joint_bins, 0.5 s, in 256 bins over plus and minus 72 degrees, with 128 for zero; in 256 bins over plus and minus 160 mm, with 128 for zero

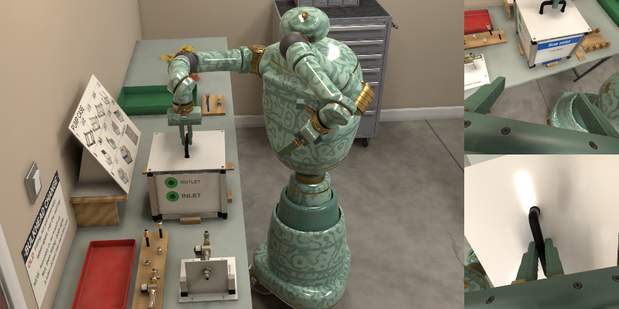R joints 107 20 -88 77 -123 120 -34, 545 -97 250, -1 0 -100, 77 -64 -1, 12. L joints 146 -23 118 119 26 134 -18, 415 265 341, 24 -66 -71, -94 -34 1, 110. Torso joints 314. Base. Camera 1475 1251 1187, -55 -65 -52, -75 66 -3

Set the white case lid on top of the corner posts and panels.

126 129 128 131 127 126 130 0 128 128 128 128 128 128 128 255 128 128 128 128
